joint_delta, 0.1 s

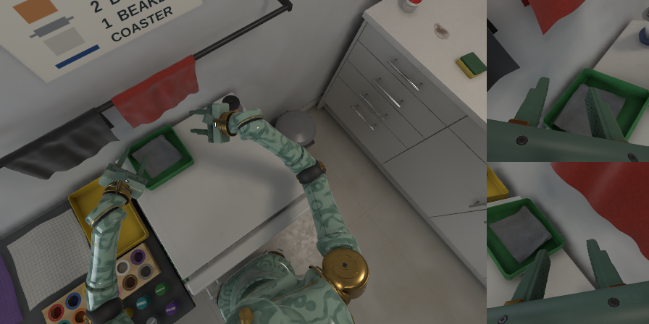R joints 74 29 -28 96 82 -89 -8, 687 -160 1078, 71 50 -50, 70 -48 53, 45. L joints 78 22 -43 92 69 -71 -5, 700 46 1059, 71 -57 -42, -70 -47 -54, 45. Torso joints 224. Base. Camera 307 -72 1795, 25 -18 -95, -58 -82 0

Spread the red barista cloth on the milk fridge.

R492507535470540530494500 L487490528478521550495500 B500500500
